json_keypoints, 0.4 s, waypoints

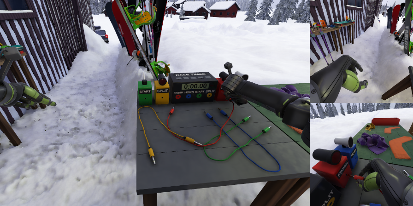R 713 -466 834, 62 0 -78, -2 -100 -2, 1, tips 15 37 124, 15 61 126, 6 45 63, -10 43 56, -22 41 51. L 588 309 949, 46 -46 -76, -71 -71 0, 17, tips 15 -24 124, 15 -69 126, 6 -43 75, -10 -40 66, -22 -39 60. Base. Camera 111 -10 1220, 84 -10 -54, -11 -99 0
{"right": {"points": [637.5, -466.8, 927.9, 712.7, -455.8, 834.4, 712.3, -477.0, 834.0], "thumb": [15.5, 36.6, 124.2], "index": [15.4, 60.8, 125.8], "middle": [6.4, 44.8, 62.7], "ring": [-10.1, 43.3, 55.6], "little": [-21.9, 41.5, 50.7]}, "left": {"points": [532.8, 363.5, 1041.0, 574.5, 295.4, 949.5, 600.9, 321.9, 949.5], "thumb": [14.9, -24.0, 124.4], "index": [15.2, -69.5, 125.6], "middle": [6.2, -43.4, 74.6], "ring": [-9.8, -40.0, 66.4], "little": [-21.6, -39.2, 59.9]}, "base": [0.0, 0.0, 0.000]}

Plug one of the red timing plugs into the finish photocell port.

{"right": {"points": [641.6, -466.1, 927.4, 716.8, -456.2, 833.9, 716.2, -476.2, 833.4], "thumb": [17.3, 49.9, 119.9], "index": [17.4, 47.4, 121.7], "middle": [6.3, 44.9, 62.7], "ring": [-10.2, 43.6, 55.3], "little": [-21.5, 41.5, 50.7]}, "left": {"points": [533.2, 363.7, 1040.7, 574.8, 295.4, 949.2, 601.3, 322.0, 949.2], "thumb": [14.7, -23.9, 124.5], "index": [15.0, -70.0, 125.5], "middle": [6.1, -43.7, 73.8], "ring": [-10.0, -40.0, 65.8], "little": [-21.0, -39.2, 59.3]}, "base": [-0.3, 0.0, 0.000]}
